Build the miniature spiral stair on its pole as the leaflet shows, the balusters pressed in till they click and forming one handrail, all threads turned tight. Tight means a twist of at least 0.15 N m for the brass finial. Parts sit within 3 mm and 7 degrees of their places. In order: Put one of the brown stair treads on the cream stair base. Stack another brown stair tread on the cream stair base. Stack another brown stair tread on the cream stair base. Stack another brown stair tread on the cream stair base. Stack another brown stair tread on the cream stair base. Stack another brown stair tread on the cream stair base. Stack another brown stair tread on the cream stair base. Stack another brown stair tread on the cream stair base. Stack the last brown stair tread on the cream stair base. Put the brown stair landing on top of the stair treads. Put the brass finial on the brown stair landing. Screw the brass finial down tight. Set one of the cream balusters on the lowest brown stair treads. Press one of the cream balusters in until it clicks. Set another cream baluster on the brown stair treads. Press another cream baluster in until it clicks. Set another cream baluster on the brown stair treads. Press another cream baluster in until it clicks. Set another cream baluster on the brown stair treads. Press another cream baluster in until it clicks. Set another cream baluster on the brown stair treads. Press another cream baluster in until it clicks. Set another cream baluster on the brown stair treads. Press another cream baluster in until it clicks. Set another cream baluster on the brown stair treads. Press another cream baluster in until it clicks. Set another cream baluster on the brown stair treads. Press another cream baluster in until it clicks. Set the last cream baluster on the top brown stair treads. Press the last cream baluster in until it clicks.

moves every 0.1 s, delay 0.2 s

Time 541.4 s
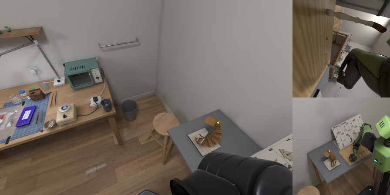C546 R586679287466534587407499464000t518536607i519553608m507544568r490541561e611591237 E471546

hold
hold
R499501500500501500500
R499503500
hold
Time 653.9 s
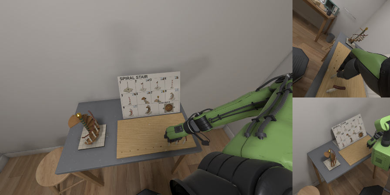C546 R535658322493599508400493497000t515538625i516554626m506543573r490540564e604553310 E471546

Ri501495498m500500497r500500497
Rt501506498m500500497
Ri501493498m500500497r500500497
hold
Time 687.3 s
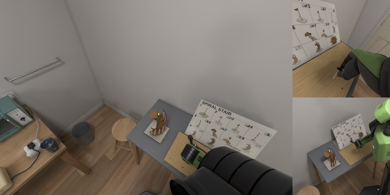C546 R577684307500597526596507472000t515540624i517555625m507544568r490541560e595614247 E471546

R487486516502494502500
R480477525503491502500
R475470531504488502500
R472465533504486502500
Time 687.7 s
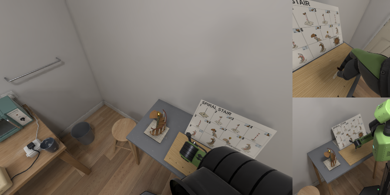C546 R572679313496596528598510480000t515540624i517555625m507544568r490541560e595615250 E471546

R472463532504485502500
R473461531505484501500
R474460530505483501500
R474459529505483500500t502504499i500498500
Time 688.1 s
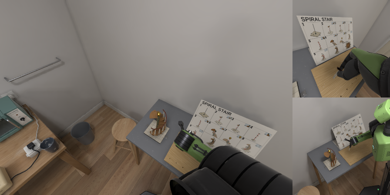C546 R560663326487594532599513502000t515540624i517555625m507544568r490541560e594616260 E471546

R474459528505482499500
R475458529505480497500
R476459530504480495500i500496499
R477462534503479494500
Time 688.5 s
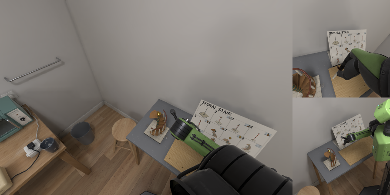C546 R548643340479592533594509533000t517541624i516556626m507544568r490541560e591617271 E471546

R477466538502478492500
R479474543500478491500t500502499
R480484548498479490500
R482497550495481491500
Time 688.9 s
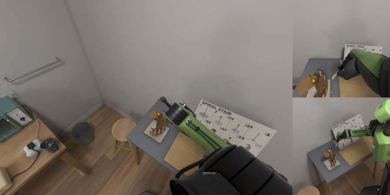C546 R539631354480594529582499558000t517540624i516556626m507544568r490541560e581620286 E471546

R483508549493483492500t500504499
R484516543492485494500i501496498
R486520534492487495500t500505499i501495498m500500499r500500499
R490518523494491497500t500506498i501494498m500500498
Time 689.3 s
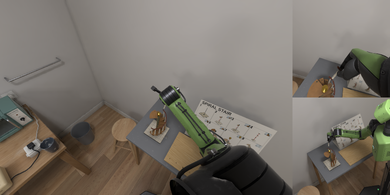C546 R532633374486598515564497577000t516540624i516555625m507544568r490541560e566622297 E471546

R493513514496494498500r500501498
R497508506m500500498
Rt500503499i501496499m500500499
Rt499503499i500497499m500500501r500500501
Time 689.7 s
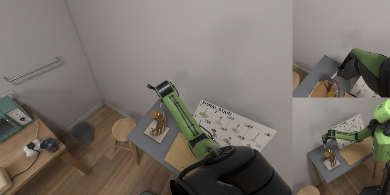C546 R528639381488599507556501583000t516540624i516555625m507544566r490542558e559622301 E471546

hold
Rm500500502r500499502
R499497500500499499500t500503499
R499494500500498499500
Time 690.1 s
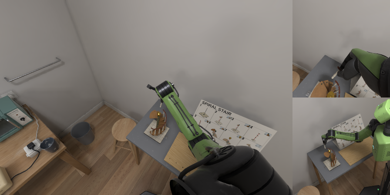C546 R529639381488599507556501583000t515540624i516555625m507544567r490542559e560622301 E471546

R499491500500497498500
R500489500500497497500
R500487500500496497500
R499487500500496497500
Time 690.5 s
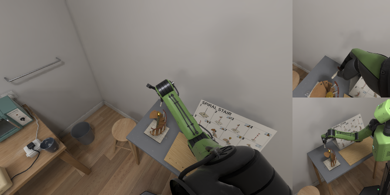C546 R529635381491599507552499585000t515540624i516555625m507544568r490541560e559621302 E471546

R499488499499496497500
R500490499499497497500
R500492500500497498500
R500494500
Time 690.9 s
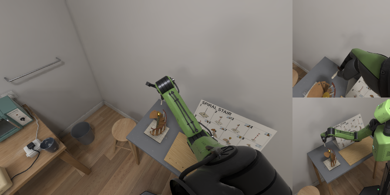C546 R528631380494600506548498588000t515540624i516555625m507544568r490541560e559620304 E471546

R500497499500499499500
hold
hold
hold
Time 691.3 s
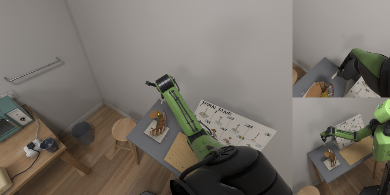C546 R529629380496600506546497589000t515540624i516555625m507544568r490541560e559620305 E471546

R500502500
R500507500e500507500
R500515500e500516501
R499522500e500522500
R499526501e500523498
